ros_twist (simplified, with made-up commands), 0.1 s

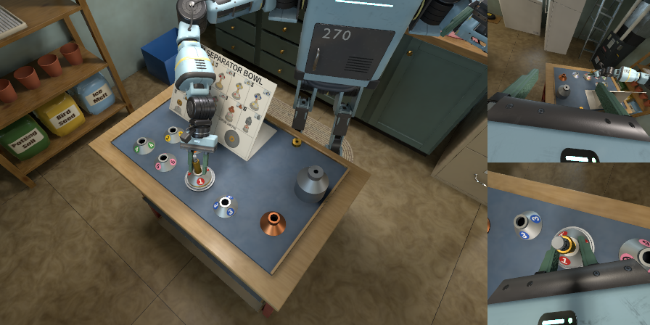R 578 -441 80, 58 1 -82, 2 -100 0, 36. L 421 184 521, 64 -66 -39, -67 -73 13, 110. Base. Camera 1064 -186 903, -55 -11 -83, -19 98 0

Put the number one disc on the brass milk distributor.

right_twist: {linear: {x: 0.000, y: 0.000, z: 0.000}, angular: {x: 0.00, y: 0.00, z: 0.00}}
right_gripper: {position: 0.000}
left_twist: {linear: {x: 0.000, y: 0.000, z: 0.000}, angular: {x: 0.00, y: 0.00, z: 0.00}}
left_gripper: {position: 0.110}
cmd_vel: {linear: {x: 0.000, y: 0.000}, angular: {z: 0.00}}
